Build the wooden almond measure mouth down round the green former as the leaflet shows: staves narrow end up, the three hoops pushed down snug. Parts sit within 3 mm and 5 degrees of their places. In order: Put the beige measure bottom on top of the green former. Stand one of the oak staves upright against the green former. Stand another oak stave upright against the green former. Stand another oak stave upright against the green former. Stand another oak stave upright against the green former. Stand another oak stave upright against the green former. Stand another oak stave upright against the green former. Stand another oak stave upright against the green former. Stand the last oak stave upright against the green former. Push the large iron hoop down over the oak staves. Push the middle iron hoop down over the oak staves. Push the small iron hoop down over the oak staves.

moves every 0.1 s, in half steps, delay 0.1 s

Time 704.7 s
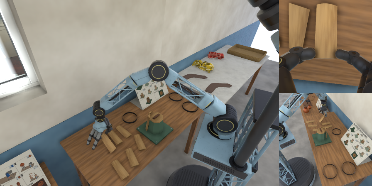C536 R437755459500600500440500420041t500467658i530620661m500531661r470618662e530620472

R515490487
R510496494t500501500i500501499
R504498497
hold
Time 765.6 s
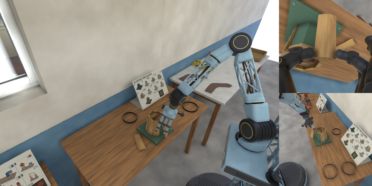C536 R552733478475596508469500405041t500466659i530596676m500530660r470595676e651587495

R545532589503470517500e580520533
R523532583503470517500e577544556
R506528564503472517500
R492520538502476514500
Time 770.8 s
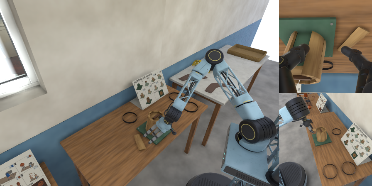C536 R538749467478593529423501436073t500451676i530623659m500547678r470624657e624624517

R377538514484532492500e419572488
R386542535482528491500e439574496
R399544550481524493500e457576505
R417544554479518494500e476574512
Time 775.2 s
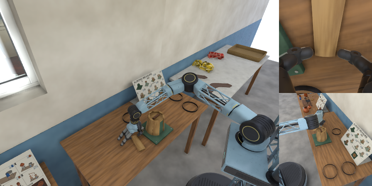C536 R494778476500600500413500452051t500461661i530625657m500536663r470625657e595668515

R503510499
hold
Rt500503497m500497497
R500504500t500504497m500496497
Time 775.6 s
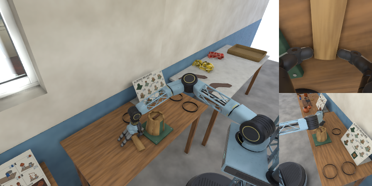C536 R494780476500600500413500451051t500462661i530625657m500536663r470625657e595669515

Rm500496498
Rt500499502m500501500
Rt500500502i500498502m500498499r500498502
Ri500494505m500496499r500494505
Rt500502500i500493506r500493506
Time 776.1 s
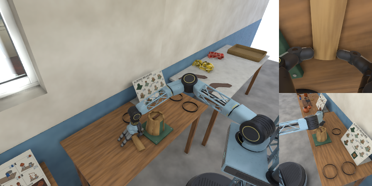C536 R494780476500600500413500451046t500464659i530624658m500533660r470624658e595669515

R500498500t500503497i500492506m500495498r500494505
R500496500t500504497i500492506r500493505
R500494500i500492506
R500496500t500504499i500493505m500495499r500495503
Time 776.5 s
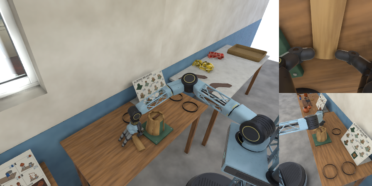C536 R494779476500600500413500451041t500466658i530614665m500530659r470615665e595668515

Ri500494504m500494499r500494504
Rt500505499i500495503m500493498r500492505
Rt500506499i500494504m500492498r500492505
Rt500506498i500493504m500491497r500492505
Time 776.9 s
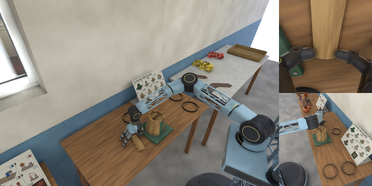C536 R494778476500600500413500451041t500466658i530608670m500530660r470607670e595668515

Ri500493504m500492497r500492504
R503498499t500504499m500494498
R503490499t500503499m500495499r500496502
R502478496i500499500m500496499r500501499
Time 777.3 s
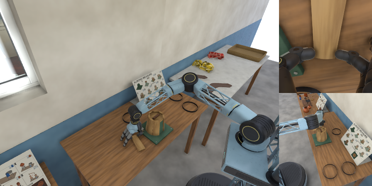C536 R494778476499600500413499451041t500466658i530602673m500530660r470600673e596668515

R501466494t500502499i500504497r500506497e504482500
R505458489i500508495m500497498r500509495
R509454487i500509494r500509495
R509452482i500509495r500508495
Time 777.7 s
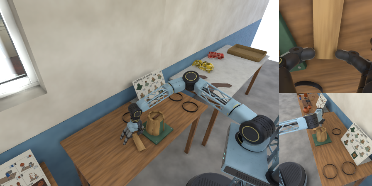C536 R495771475500600500413500451041t500466658i530606670m500531660r470607670e597664515

R511452479t500502499i500507495m500497499r500507495e508464497
R515454474i500506496r500506496e513470502
R517456471i500504497r500505497
R518458469r500503498
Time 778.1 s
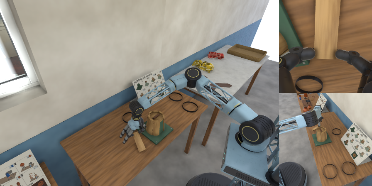C536 R497761470499600501413500451042t500466658i530615664m500531660r470616664e599658515

R517466466i500502498r500502499
R517472471i500502499r500503497
R515480474i500502499
R510486480
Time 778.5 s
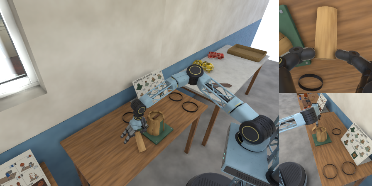C536 R501754464500600501413500451042t500466658i530619662m500531660r470617664e600651514

R507492486e504498502
Ri500500499e502500501
Ri500501499
Ri500501499
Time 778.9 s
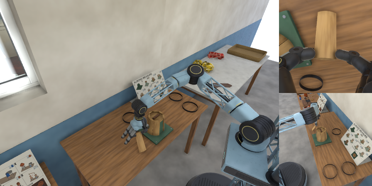C536 R502752462500600500413500451042t500466658i530618662m500531660r470617664e600650514

hold
hold
R500498500t500503499m500494498
R503492499t500505499i500494504m500491497r500502498
R514480503505496503500t500507497i500492506m500488495r500498501
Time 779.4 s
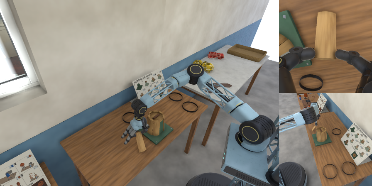C536 R502752461500600500413500451041t500466658i530620661m500531660r470617664e600650514

R532470507511492505500i500492506r500496503
R559462512513490509500t500507497i500492505r500497502e554442513
R580460518513490509500i500492505r500499501e573434519
R599460521515490510500i500492505r500499500e590428521
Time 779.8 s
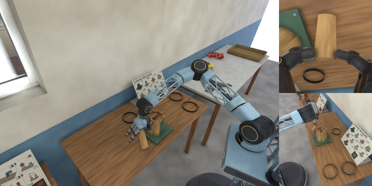C536 R510745463495600507415500447041t500466658i530609668m500531660r470608670e606642515

R610460522515488510500i500492505e599424516
R615466524517488511500i500492504e607426514
R617476534517488511500i500493504r500503498e611430511
R610492539519486512500i500494503e609444510
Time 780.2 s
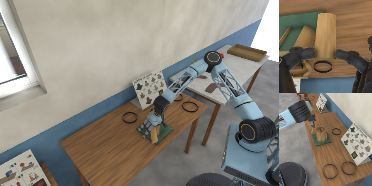C536 R532738469486597518420499440041t500466658i530599674m500531660r470603674e625628519

R600504546517486511500e604456507
R580516549517486511500e591474510
R562520551515486510500e578488510
R538524541513486511500
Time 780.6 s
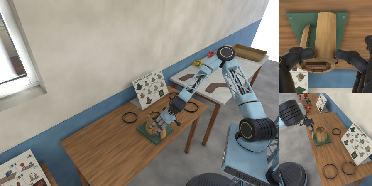C536 R550738478475593527426500432041t500466658i530595676m500531660r470604673e646619521

R518520531511488510500
R504512518
R501506507504498502500
hold
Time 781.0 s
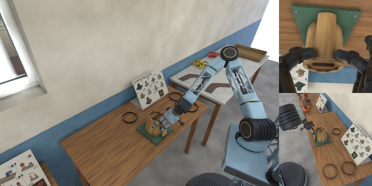C536 R553741484468590531431500427041t500466658i530595676m500531660r470604673e654620523

hold
R497504505511500510500
R493508510520502519500
R491508509519502516500
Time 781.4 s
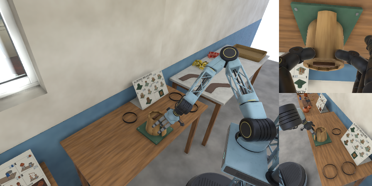C536 R553741485464587535431501428041t500466658i530595676m500531660r470604673e654620523

R489508508511500510500t500506498m500490496
R492508507
R497512505t500505498m500492497r500503498
Rt500502499m500497499r500501499
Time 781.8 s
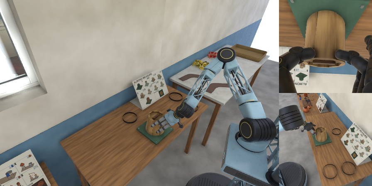C536 R551743487459582540431501428041t500466659i530595676m500531660r470604673e651623524

Rt500499500m500501500r500501500
R501504498
Rt500498500m500501500r500502499
Rt500497500i500508496m500503500r500507496
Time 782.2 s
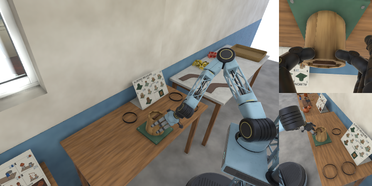C536 R551743487459582540431501428042t500466658i530595676m500531660r470603673e650624525

Rt500494504i500517491m500506504r500513491
Rt500495505i500520488m500506505r500513490
Ri500519487r500508494
Rr500505496
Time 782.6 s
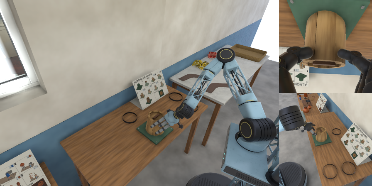C536 R551743487459582540431501428054t500460662i530613667m500537664r470614666e650624525

Ri500508493r500505496
Ri500504496r500505496
Ri500503497r500505496
Ri500503497r500505496
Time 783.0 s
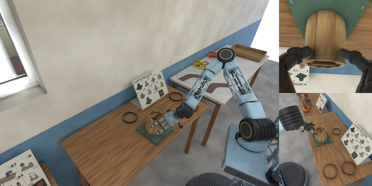C536 R551743487459582540431501428055t500459664i530620661m500538665r470617664e650624525

Ri500503497r500505496
Rr500505495
R504498496t500497505i500503497m500503506r500504496
R513490487t500495509i500503497m500507511r500505496e509486496
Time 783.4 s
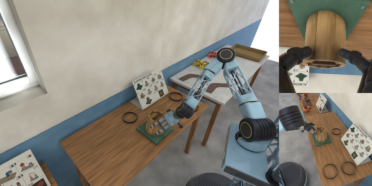C536 R551743487459582540431501428055t500460664i530619662m500538665r470621661e650624525

R527480487496504496500t500492511i500506494m500508511e525474490
R543476499489508490500t500491508m500510507r500504496
R560476523483514485500t500490504m500510503r500501499
R578476546481516484500t500489501m500511501e607450478
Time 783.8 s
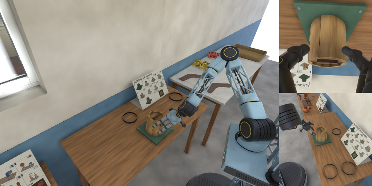C536 R557739486464585538428501430077t500449675i530619662m500550678r470625657e655620523

R588480566479520483500t500488500m500511500e624460480
R593486582479522485500t500488500m500511500e632472479
R593494591479524485500t500487500m500511500e626482480
R591500595479524487500t500487500m500511500e616496482
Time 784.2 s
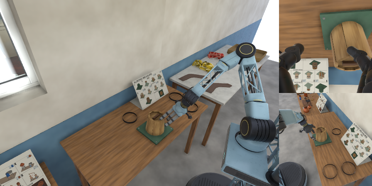C536 R575735499478593530420500440104t500436676i530619662m500564678r470625657e677612520

R587508599479526487500t500486500m500511500e603508487
R581514601479528489500t500488500m500511500e589520493
R578522604479530489500t500488500m500511500e576530500
R574526607478530491500m500511500e565538504
